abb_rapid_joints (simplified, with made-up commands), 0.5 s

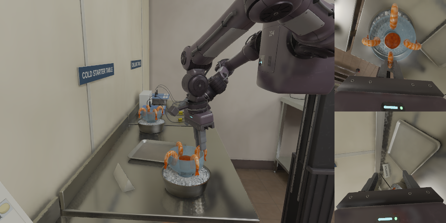R joints 42 57 -82 134 -1 -57 -20, 439 -51 179, 71 33 -62, -55 -27 -79, 70. L joints 108 43 -125 117 -63 11 6, 379 174 144, -15 -6 -99, 44 -90 -1, 15. Torso joints 891. Base. Camera 453 862 435, 6 -97 -25, -100 -6 2
T_ROB_R: MoveAbsJ [42.1,56.8,-82.3,133.6,-1.0,-57.0,-20.1], v10, fine, tool0;
T_ROB_R: g_MoveTo 70.2;
T_ROB_L: MoveAbsJ [107.9,43.2,-125.5,116.8,-63.3,10.6,6.0], v10, fine, tool0;
T_ROB_L: g_MoveTo 14.7;
Set_torso [891.3];
Set_base [0.0,0.0,0.0];

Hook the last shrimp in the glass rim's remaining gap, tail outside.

T_ROB_L: MoveAbsJ [107.8,43.2,-125.5,116.7,-63.3,10.6,6.0], v10, fine, tool0;
T_ROB_L: g_MoveTo 30.2;
